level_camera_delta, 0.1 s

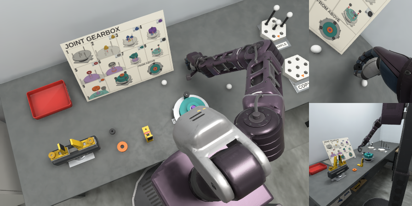R 154 1138 554, 0 100 0, -37 0 93, 18, tips 13 24 104, 20 55 105, 5 55 105, -8 34 49, -18 34 44. Base. Camera 1207, 0 95 32, 100 0 0

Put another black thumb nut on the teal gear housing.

R500498500500500500485t501516495i499492498m500492497r500501498l500501499
